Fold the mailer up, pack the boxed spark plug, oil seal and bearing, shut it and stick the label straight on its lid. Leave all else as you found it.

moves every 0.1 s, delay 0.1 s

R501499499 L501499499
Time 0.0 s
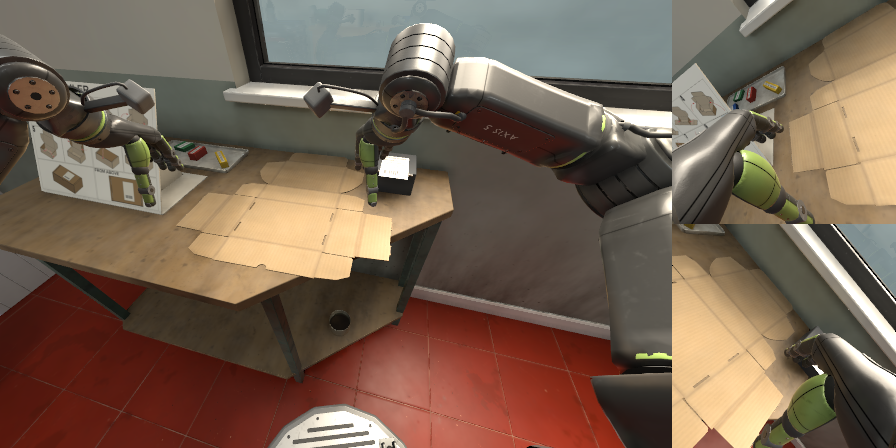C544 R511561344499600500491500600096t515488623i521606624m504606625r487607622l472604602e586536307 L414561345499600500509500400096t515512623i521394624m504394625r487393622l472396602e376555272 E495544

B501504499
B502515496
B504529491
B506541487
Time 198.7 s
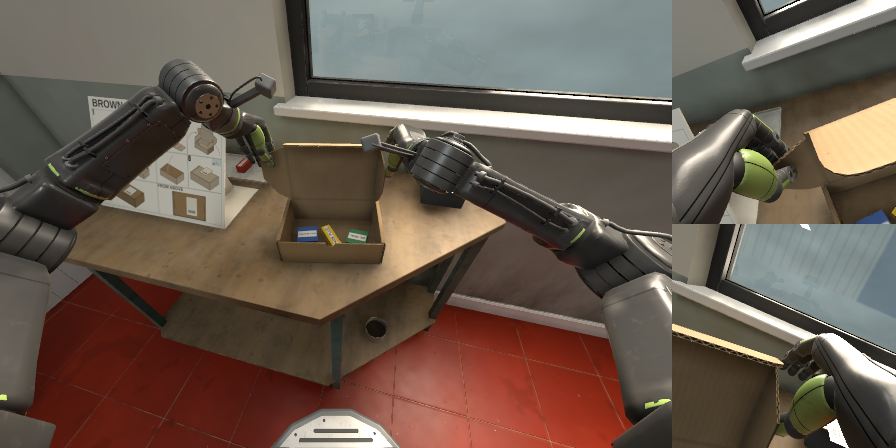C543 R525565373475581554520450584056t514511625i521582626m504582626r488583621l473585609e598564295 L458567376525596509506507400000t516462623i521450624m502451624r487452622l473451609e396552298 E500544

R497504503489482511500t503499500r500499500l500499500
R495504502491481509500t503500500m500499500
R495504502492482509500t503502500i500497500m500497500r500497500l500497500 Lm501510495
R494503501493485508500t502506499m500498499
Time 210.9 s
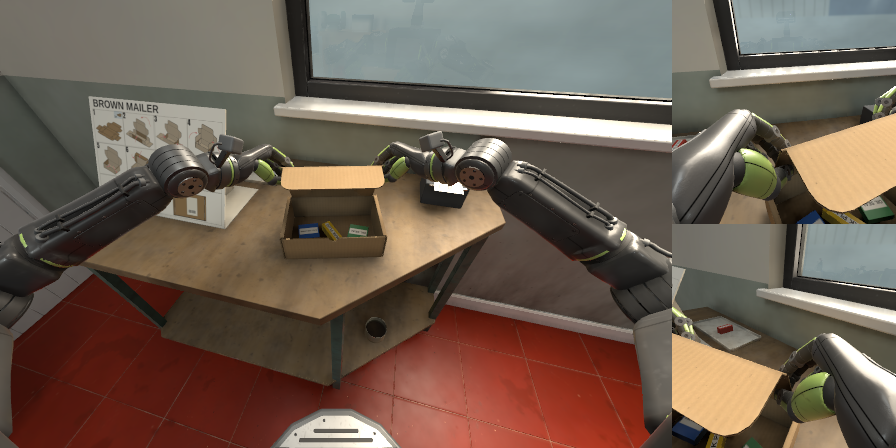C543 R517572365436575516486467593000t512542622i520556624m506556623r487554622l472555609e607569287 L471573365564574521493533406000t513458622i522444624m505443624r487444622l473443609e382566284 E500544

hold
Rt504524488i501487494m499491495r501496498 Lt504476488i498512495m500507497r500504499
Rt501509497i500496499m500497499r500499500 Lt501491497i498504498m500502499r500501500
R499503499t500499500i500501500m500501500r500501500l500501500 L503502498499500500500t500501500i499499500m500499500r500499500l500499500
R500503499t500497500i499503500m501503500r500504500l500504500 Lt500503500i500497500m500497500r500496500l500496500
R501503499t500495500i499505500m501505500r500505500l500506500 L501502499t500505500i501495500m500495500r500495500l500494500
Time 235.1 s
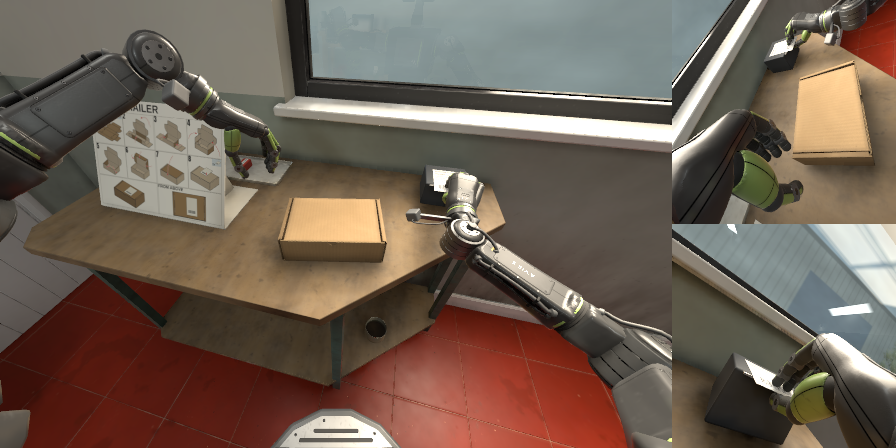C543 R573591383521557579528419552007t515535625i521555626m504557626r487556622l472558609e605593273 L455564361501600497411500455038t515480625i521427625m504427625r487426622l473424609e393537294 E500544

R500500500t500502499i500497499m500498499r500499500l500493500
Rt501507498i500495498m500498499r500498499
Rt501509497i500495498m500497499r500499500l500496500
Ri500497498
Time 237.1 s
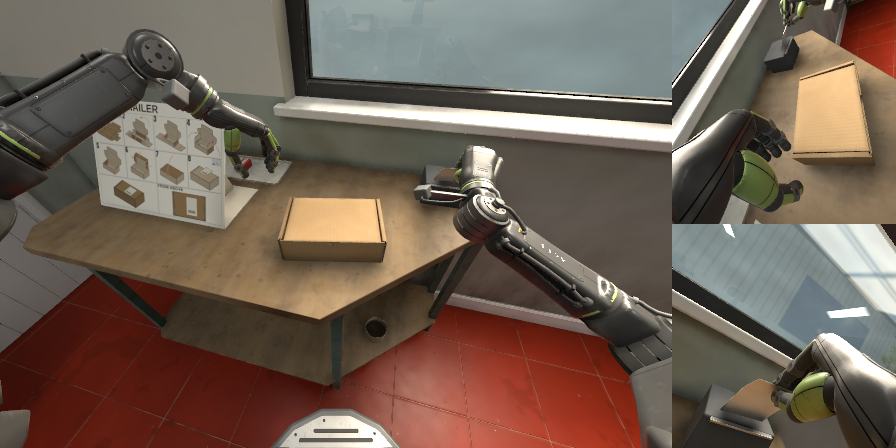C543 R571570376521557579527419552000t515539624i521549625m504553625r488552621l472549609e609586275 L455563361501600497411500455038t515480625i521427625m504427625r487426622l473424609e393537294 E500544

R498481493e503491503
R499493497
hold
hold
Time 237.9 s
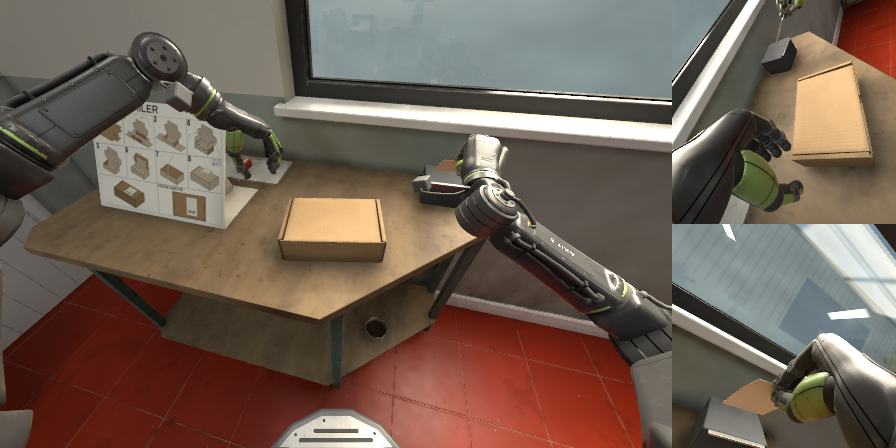C543 R564563370519558580527419552000t515539624i521549625m504553625r488552621l472549609e609583277 L456565362501600497409500459038t515480625i521427625m504427625r487426622l473424609e393538295 E500544

R448492469500495500500e476507521 L513510507500509500500
R448492469500495500500e471508523 L514510507500509500500
R448493469500495500500e465508525 L514509507501508500500
R448495473500496500500t501509497m501497498e460506526 L513510506501507500500
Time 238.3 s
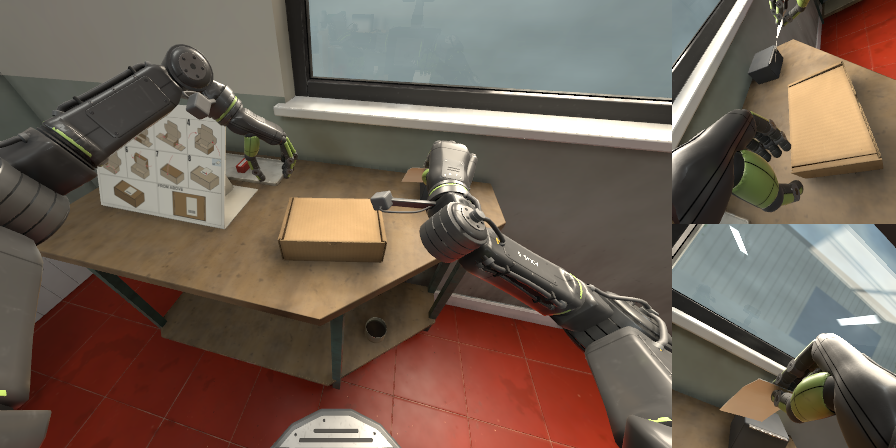C543 R542561357513558581523419554000t515539624i521549625m504553625r488553621l472549609e599587285 L462570365501600496404500472038t515480625i521427625m504427625r487426622l473424609e401540300 E500544

R448497478500497500500e456504526 L511509504500507500500
R449500485500497500500 L511508503500505500500
R451505491 L511509501500504500500
R451508498500499500500e452510511 L510508499
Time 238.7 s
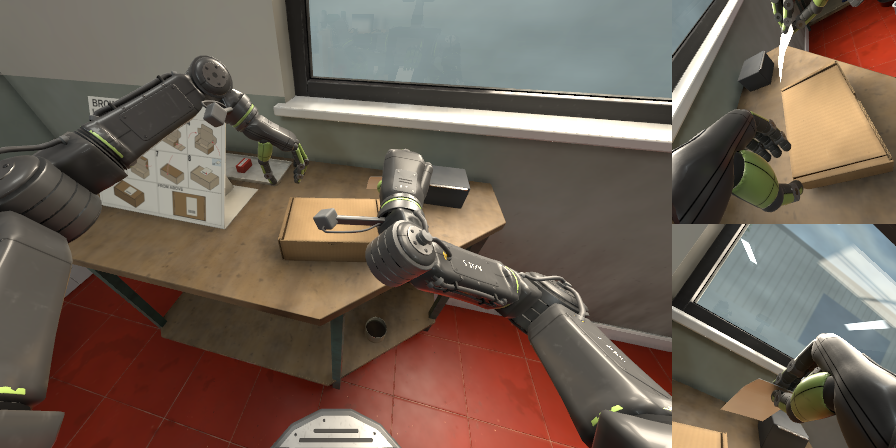C543 R520561349509558581520419555000t515539624i521549625m505553624r488553621l472549609e580589296 L467574367500600496402500481038t515480625i521427625m504427625r487426622l473424609e407542304 E500544

R451511503500499500500e452514504 L509507498
R451513506 L508507497
R456512507 L508507497
R473507504
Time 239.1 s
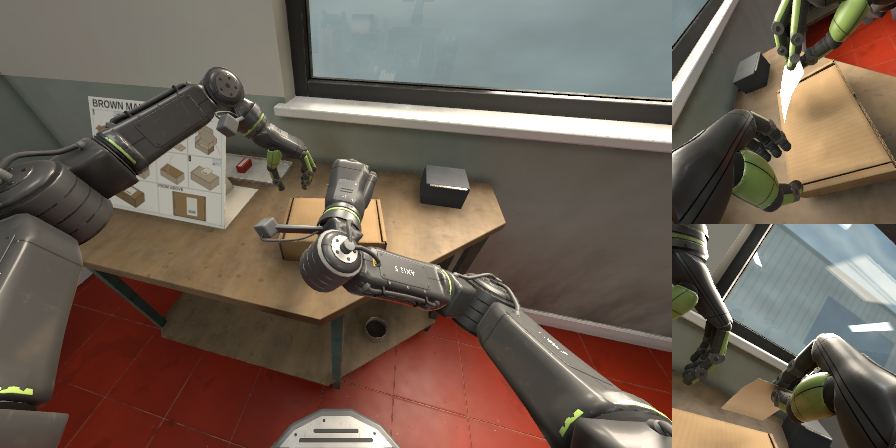C543 R499566351509558581520419556000t515539624i521549625m505553624r488553621l472549609e559594299 L471578367500600496402500482038t515480625i521427625m504427625r487426622l473424609e409544305 E500544

L502500498
R501499499
hold
hold
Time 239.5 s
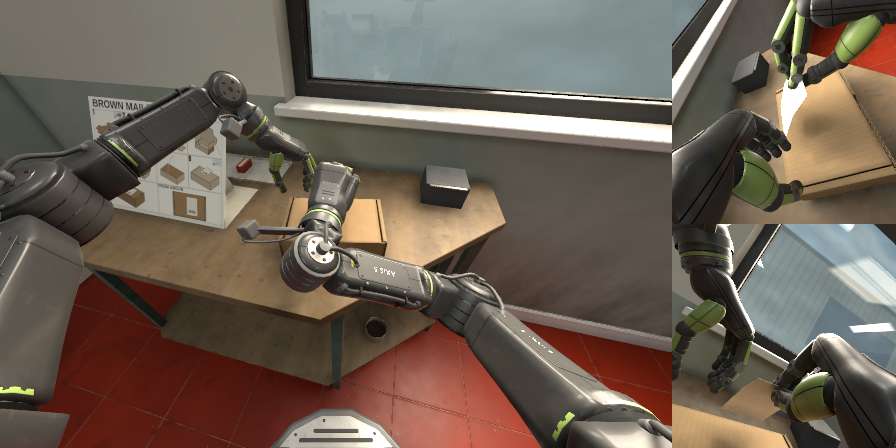C543 R494567352508558581520419555000t515539624i521549625m505553624r488553621l472549609e553595299 L472579367500600496402500482038t515480625i521427625m504427625r487426622l473424609e409544305 E500544

hold
R502499500
hold
R502500499
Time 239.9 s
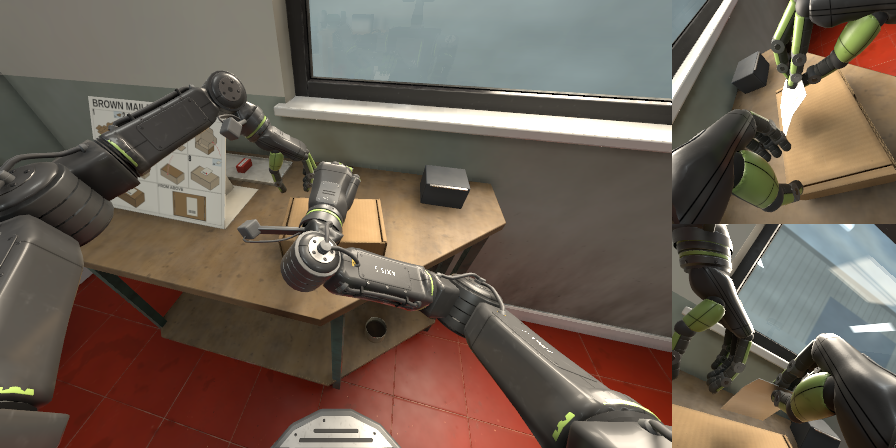C543 R494567352508558581520419555000t515539624i521549625m505553624r488553621l472549609e553595299 L472579367500600496402500482038t515480625i521427625m504427625r487426622l473424609e409544305 E500544

hold
R501499499
hold
R501503500500499500500 L502499499
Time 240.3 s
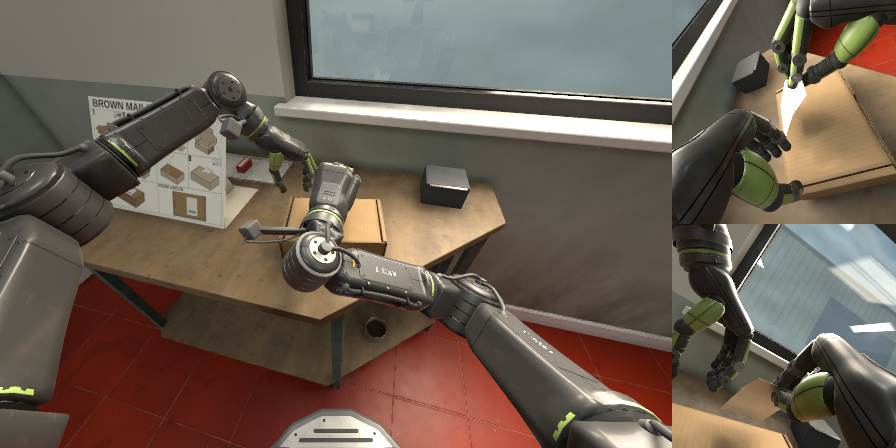C543 R494568352508558581520419556000t515539624i521549625m505553624r488553621l472549609e554595299 L472579367500600496402500482038t515480625i521427625m504427625r487426622l473424609e409544305 E500544

R500512501500498500500 L505500500
R500517501 L508502500
R501516499501499501500e507506496 L512503499
R501512496 L516504498
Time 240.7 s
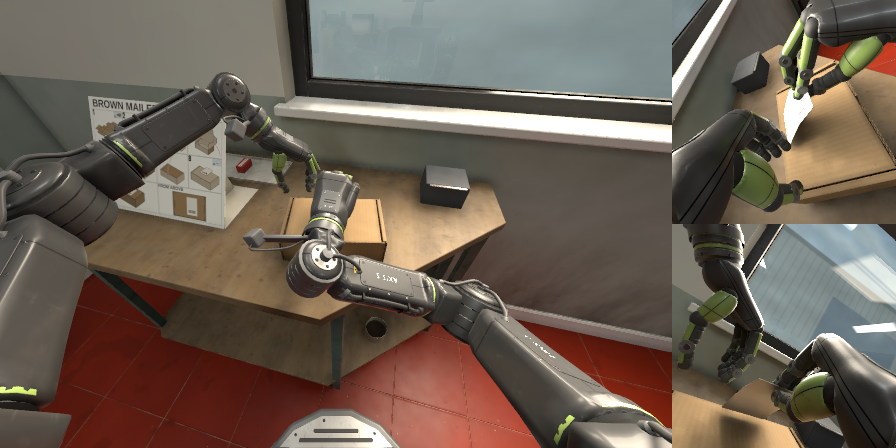C543 R494573353507558581519419556000t515539624i521549625m505553624r488553621l472549609e555597297 L474580367500600496402500482038t515480625i521427625m504427625r487426622l473424609e410545305 E500544

R501510493 L519504497
R500511492 L520503496
R500513491t502509497i500499499m500496498 L521503495e509499503
R501514491 L521505496e509499503
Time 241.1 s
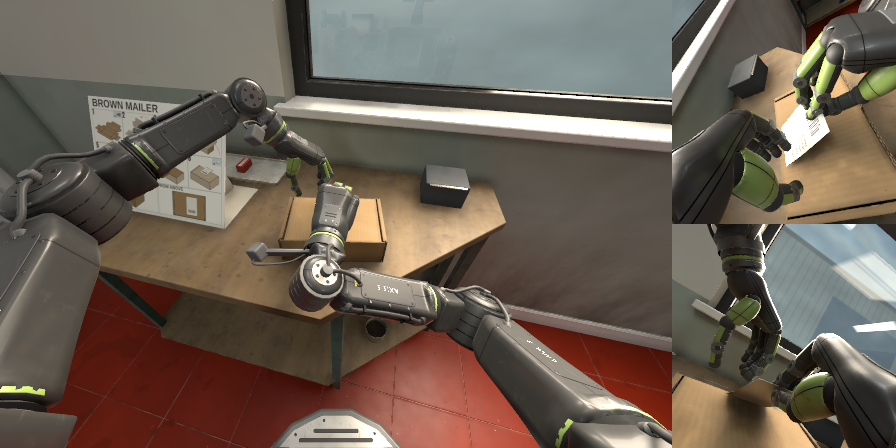C543 R494578350506557582519419555000t515539624i521549625m505553624r488553621l472549609e557600295 L482581366500600496402500482038t515480625i521427625m504427625r487426622l473424609e414545307 E500544

R501514492 L521506496e511501504
R500514493 L520508496
R500513494 L518509496
R500508496 L515509496
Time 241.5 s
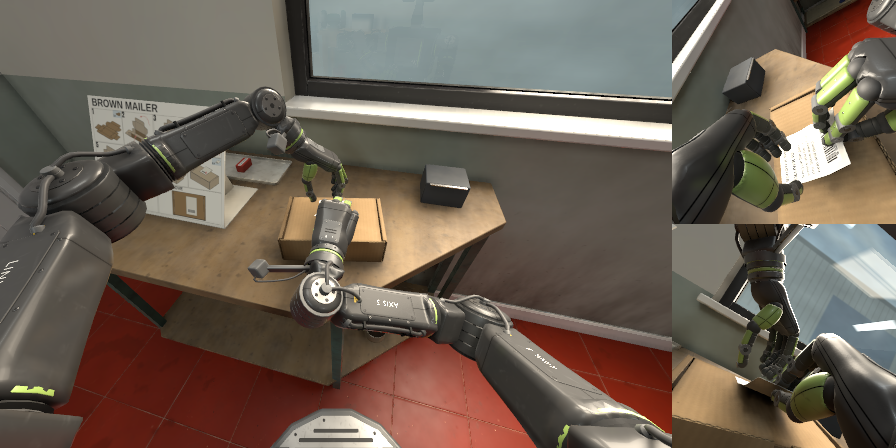C543 R494584347506557582519419555000t515539624i521549625m505552624r488553621l472549609e558603292 L491585365500600496402499482038t515480625i521427625m504427625r487426622l473424609e418545308 E500544

R501504498 L509513497
R501501499 L505514498
L503514499
L502511499
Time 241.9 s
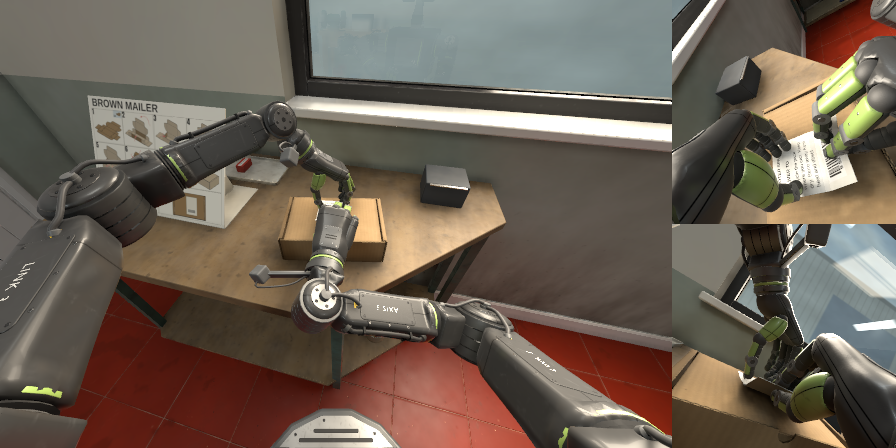C543 R494587347506557582520419555000t515539624i521549625m505552624r488553621l472549609e559604291 L494590364500600496402500482038t515480625i521427625m504427625r487426622l473424609e420548309 E500544

hold
Lt500498500m500498501
R500499499
Lt500497500m500497501
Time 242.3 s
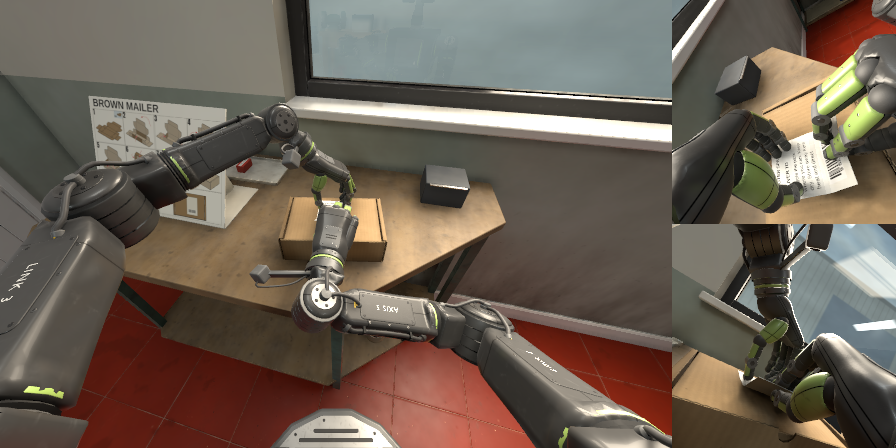C543 R494587347506557582519419556000t515539624i521549625m505552624r488553621l472549609e559604292 L495590364500600497402500482039t515481625i521427625m504429625r487426622l473424609e420549310 E500544

Rt501504499i500499500m500499499
Rt501500500i500501500m500499500 Lm500496501
Rt500498500i500502501m500502500r500502500l500502500 Lt500496499
Rt500496500i500504501m500504500r500505500l499504500 Lt500496500
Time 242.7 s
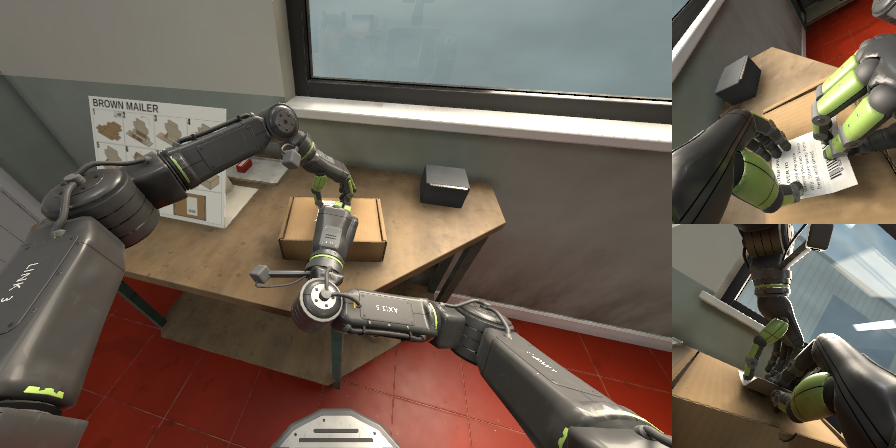C543 R494587347506557582519419556000t515538624i521549625m504552624r488553621l472549609e559604292 L495590365500600497402499482039t515481625i521427625m504428624r487426622l473424609e421549310 E500544

Rt500490500i500516501m500511501r500509500l500513500 Lm501495502
Rt500489500i500517501r500509501l500516500 Lt500495500
Rt501489500i500512499l502509500
Rm500503500r500503501l501507500 Lm500495502
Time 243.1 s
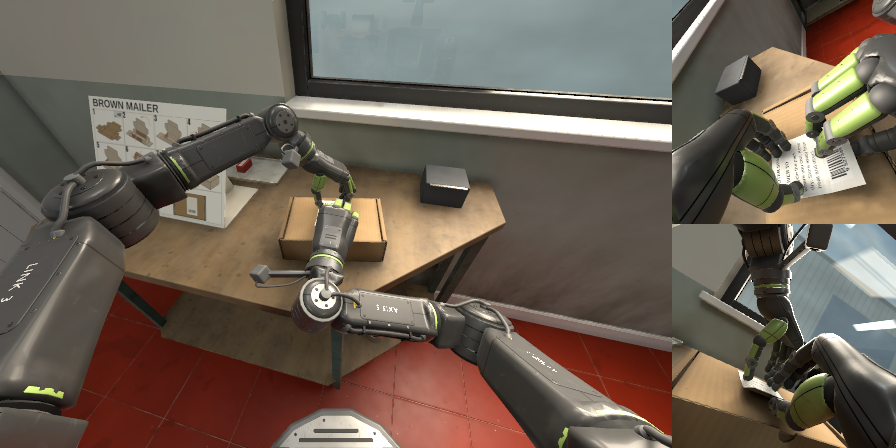C543 R494587347506557582520419555020t514528624i521563626m504562625r488562621l472563609e559604292 L495590365500600497402500482038t515481625i521427625m505428624r487426622l473424609e420549310 E500544

Rt501494500l500503500 Lm500494502
Rt501495500r500501500 Lt499495499
R500498494 Lt499494499m500494503
R500496487 Lm499494503
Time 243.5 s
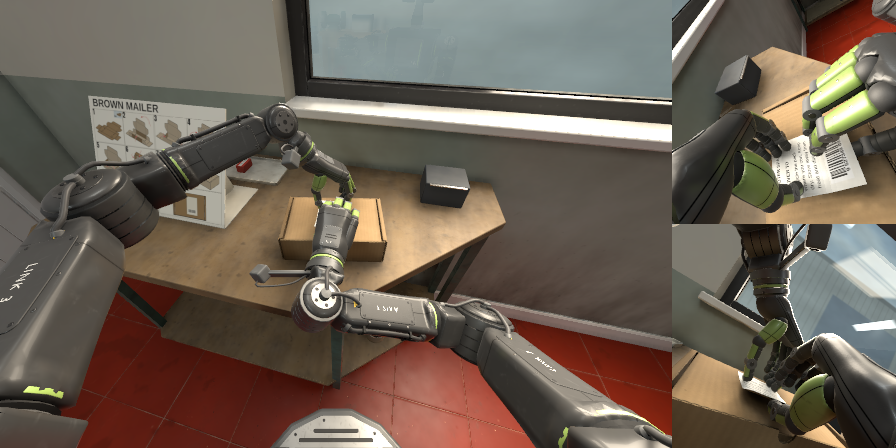C543 R494586347506557582520419555024t515525624i521565625m504564625r488564622l472567609e559604292 L494591365500600497402500482038t515480624i521427625m505428624r487426622l473424609e420549310 E500544

R499494481
R498493478t500499500e492508492 Lm499492503
R502490478e493512487 Lt499500500m499492503
R510486480t500501500e498513486 Lt498502501i500499500m499492503
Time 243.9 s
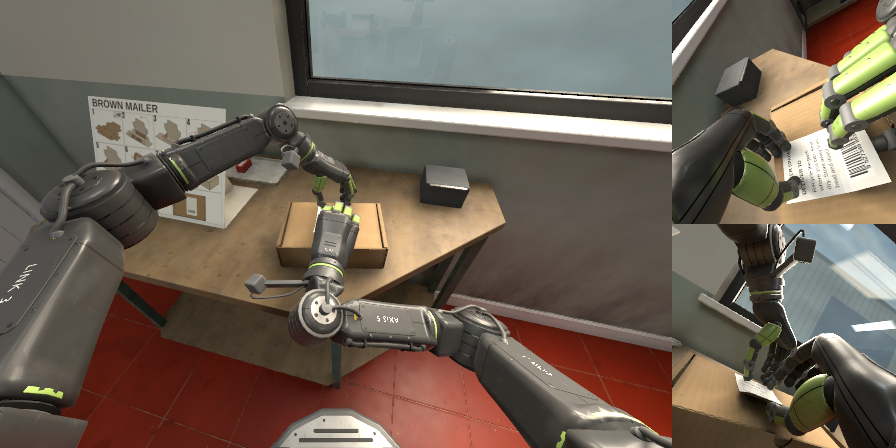C543 R494585341506557582519419555027t516522624i521565625m504564625r488565622l472567609e557607290 L495591364501600497402501482033t516475624i521427625m505428625r487426622l473424609e420549309 E500544

R519484484t499502500e506509490 L498506500t497503501
R527484490t498504500 L498503501t496504501m498495502
R532484497 L499499500t494506501m500503499
R533486502t498505500e522501493 L499495499t495507501m500505498
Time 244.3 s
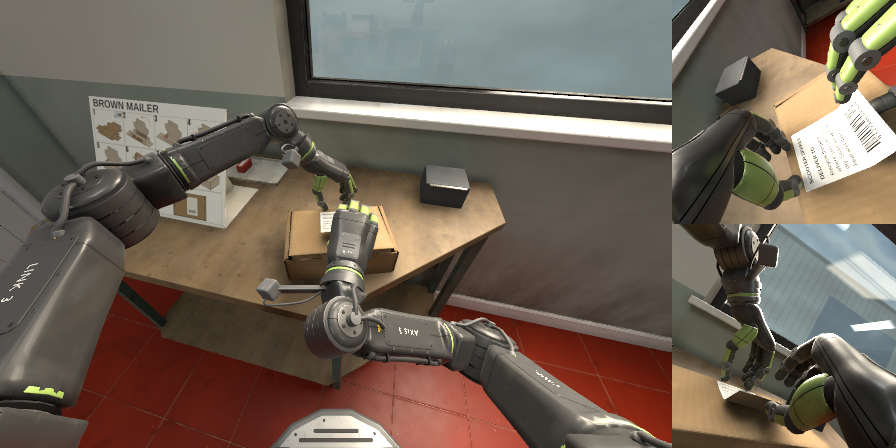C543 R503579336506557582519419555026t516524625i521565625m504564625r488565622l472567609e560610286 L495590364500600496402500482036t516475624i521426625m503421628r487426622l473424609e420549310 E500544

R534487505t499505500e524503489 L499493496m501505498
R538488508 L499493490t500502500m501503499
R541488511500500500500 L500496486t502500500
R542489512 L500498485m500501500
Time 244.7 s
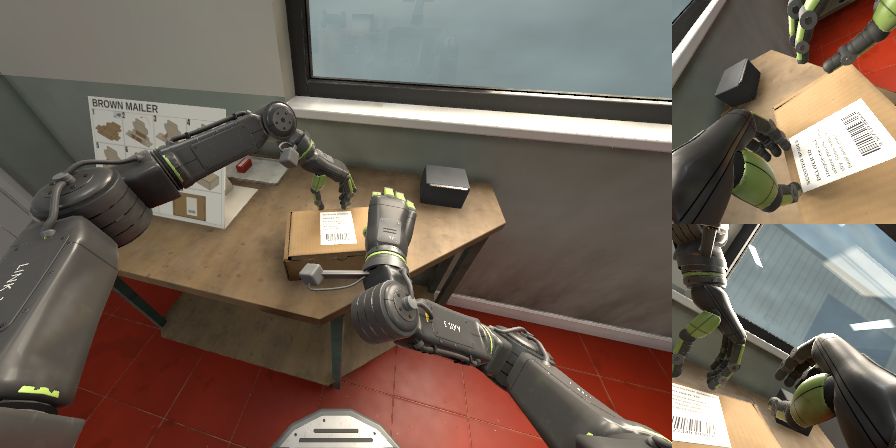C543 R518574339506557582519419555021t515529625i521565625m504564625r488565622l472567609e572610282 L494589361500600497402500482039t513481625i521426625m504426625r487426622l473424609e419548309 E500544

R540490512 L500500485t502499500
R535491510500501500500e535486491 L499502486e490498496
R525492507 L499506490
R512495503 L500510495
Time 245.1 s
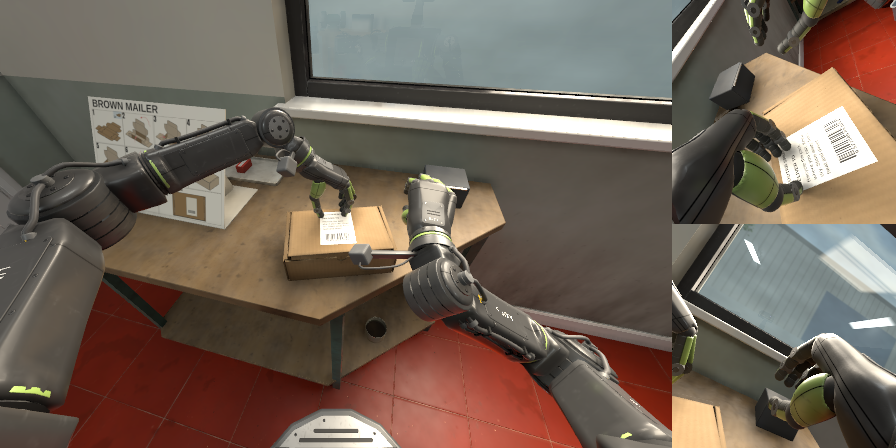C543 R534570344506558581519419556020t515530625i521565625m504564625r488565622l472567609e588605278 L494590356500600497402500482038t515480625i521426625m504427625r487426622l473424609e414548307 E500544

L499507497
L498497496
R500499500 L499492491
L500492483
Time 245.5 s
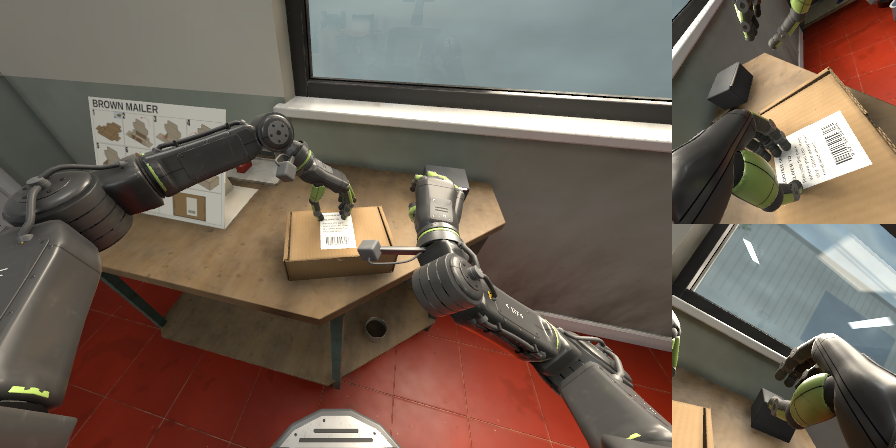C543 R536570344506558581519419556020t515530625i521565625m504564625r488565622l472567609e591604277 L494590354500600497402500482038t515480625i521426625m504427625r487426622l473424609e412548307 E500544

L499497479
L499501481
L499506487
L500511494
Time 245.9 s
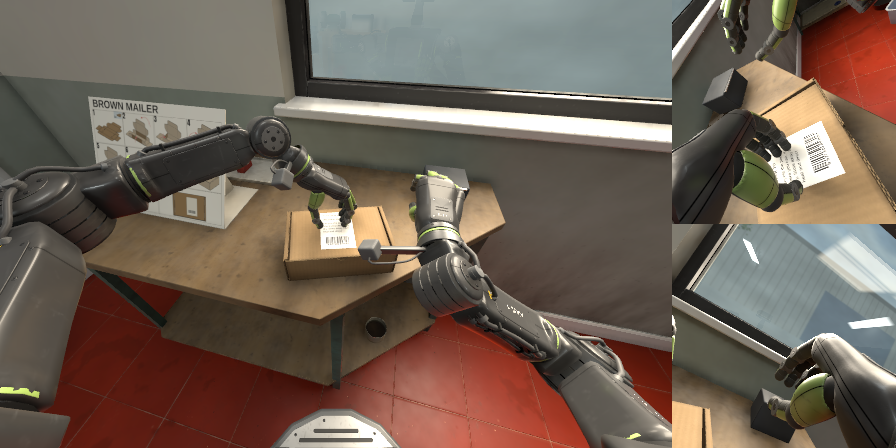C543 R536569344507557582519419555020t515530625i521565625m504564625r488565622l472567609e591604277 L494590347500600497402500482038t515480625i521426625m504427625r487426622l473424609e408547305 E500544

L500510498e500501500
L499507499
Lm500498501
hold
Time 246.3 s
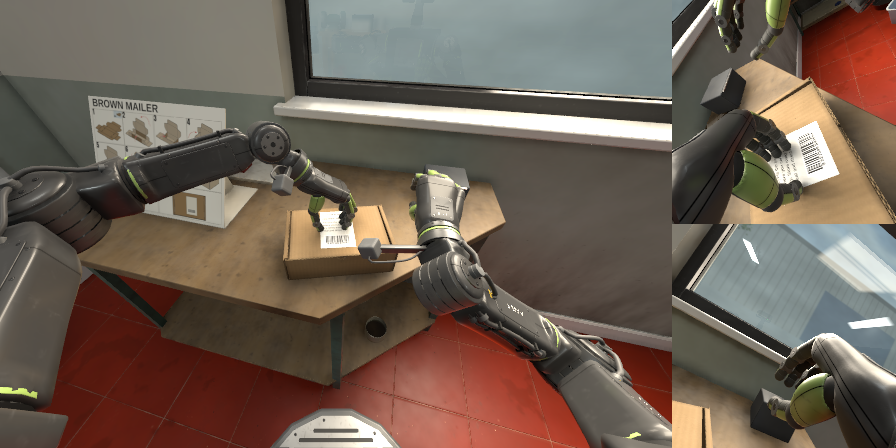C543 R536569345507557582519419555020t515530625i521565625m504564625r488565622l472567609e591603278 L494591346501600498402501482037t515480625i521426625m504428624r487426622l473424609e407547305 E500544

hold
Lm500497502
hold
R498500499
hold
R499500500
Lm500496503
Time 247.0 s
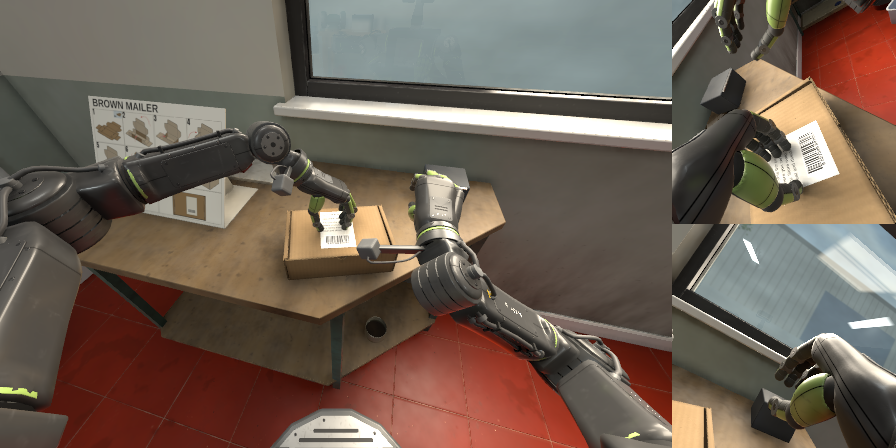C543 R536569345507557582519419555020t515530625i521565625m504564625r488565622l472567609e591604278 L494591346501600498402501482037t515480624i521426625m504428624r487426622l473424609e407547305 E500544

hold
L499505499
L499497499m500495503
L499488498
L501483495499499500500
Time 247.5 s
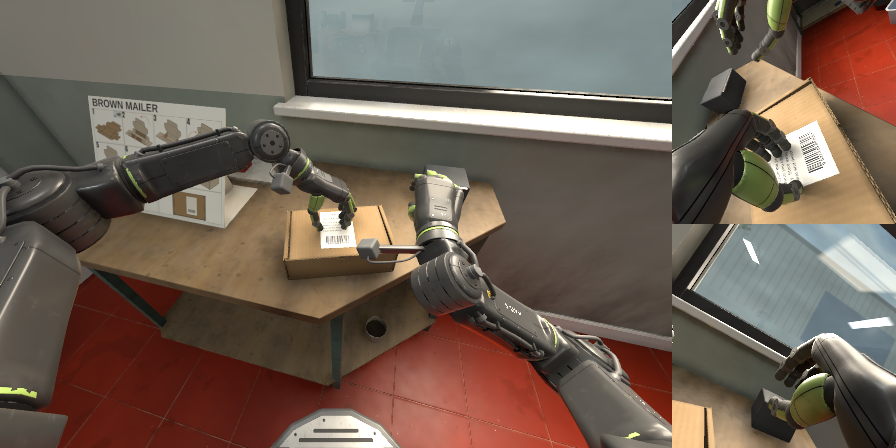C543 R536569345507558581519419556020t515530625i521565625m504564625r488565622l472567609e591604277 L494590346501600497402500482039t515480625i521426625m504425627r487426622l473424609e407547305 E500544

L503484489500497500500m500501499
L506490482500495500500m500503498
L507496478500494500500
L507501478500494500500
